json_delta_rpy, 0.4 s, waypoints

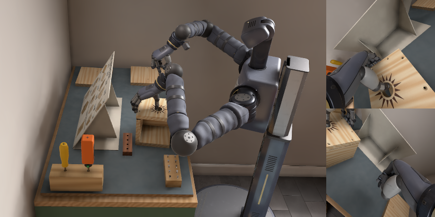R 491 -8 208, 0 0 -100, 82 57 0, 0, tips 21 44 81, 18 45 124, 6 44 74, -10 40 66, -22 39 60. L 465 261 172, -1 -1 -100, -98 -22 1, 67, tips 15 -5 124, 21 -87 125, 4 -87 125, -13 -87 122, -28 -83 109. Base. Camera 60 1582 1093, 20 -81 -55, -95 -29 8

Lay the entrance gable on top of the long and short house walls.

{"right": {"position": {"x": -0.2, "y": -0.1, "z": 0.1}, "thumb": {"thumb_x": 0.0, "thumb_y": 0.6, "thumb_z": 0.1}, "index": {"index_x": -0.3, "index_y": 1.2, "index_z": 0.5}, "middle": {"middle_x": 0.0, "middle_y": 0.0, "middle_z": -0.1}, "ring": {"ring_x": 0.0, "ring_y": 0.0, "ring_z": -0.1}, "little": {"little_x": -0.3, "little_y": -0.7, "little_z": 0.7}}, "left": {"position": {"x": -0.9, "y": -0.1, "z": -4.5}, "grip": 0.54, "thumb": {"thumb_x": -0.1, "thumb_y": -28.0, "thumb_z": -3.0}, "index": {"index_x": -0.6, "index_y": 15.5, "index_z": -1.1}, "middle": {"middle_x": 0.3, "middle_y": 9.5, "middle_z": -1.1}, "ring": {"ring_x": 0.7, "ring_y": 3.0, "ring_z": 0.0}, "little": {"little_x": 0.0, "little_y": 0.1, "little_z": 0.0}}}
